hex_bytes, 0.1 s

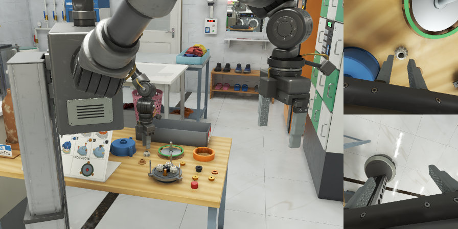R 223 259 649, 0 100 0, 26 0 -96, 110. L -124 704 1549, 0 100 1, 52 1 -86, 30. Base. Camera 765, 0 33 94, 100 -1 0

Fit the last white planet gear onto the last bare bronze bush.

8008008008008008000008098088828007FF83AB16800800800
